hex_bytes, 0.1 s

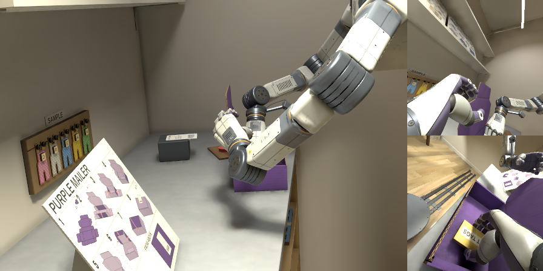R 147 502 1639, 0 100 0, -18 0 -98, 50, tips 15 12 124, 21 77 126, 4 77 125, -12 77 122, -27 90 109. L 78 312 1399, 32 12 94, 65 69 -31, 37, tips 15 -21 124, 21 -73 125, 4 -73 125, -13 -74 122, -27 -76 109. Base. Camera 1335, -2 23 97, 100 8 0

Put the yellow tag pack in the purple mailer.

7FC80282C800800800A3C8008008008008008008008008008008008008008008008008008008008008009B5800800800800800800800800800800800800800800800800800800
